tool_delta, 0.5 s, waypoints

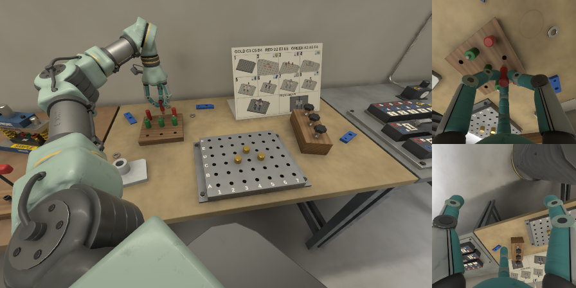R 390 184 98, 0 100 0, -75 0 66, 142, tips 0 -82 147, 71 41 147, -71 41 147. L -224 362 630, 0 100 0, -12 0 99, 13, tips 0 15 146, 13 -8 146, -12 -7 146. Base. Head 41 43. Camera 469, 0 69 73, 100 0 0

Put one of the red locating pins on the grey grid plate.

R500500500500500500500 L407428460500500500487t500493497i491506495m508505496 B500500500
